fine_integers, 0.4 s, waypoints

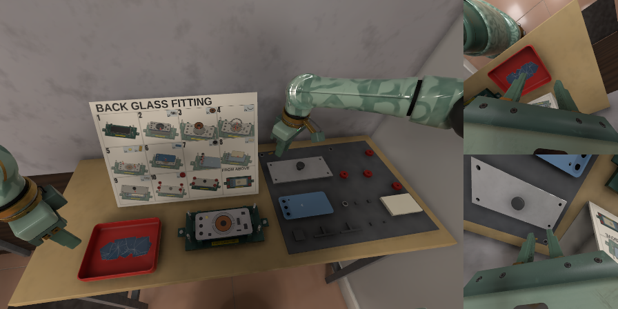R 554 -217 89, 4 4 -100, -60 80 1, 24. L 346 317 129, -1 0 -100, 71 71 -1, 56. Base. Head -7 49. Camera 153 -10 547, 66 -8 -75, -12 -99 0
55407,-21663,8868,-9847,29267,411,2436,34583,31663,12856,-11937,-28934,73,5643,0,0,0,-1193,8488

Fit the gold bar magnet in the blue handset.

60831,-21250,5270,-6227,30689,192,2436,34598,31686,12833,-11938,-28934,86,5643,23,-16,2,-1191,8487
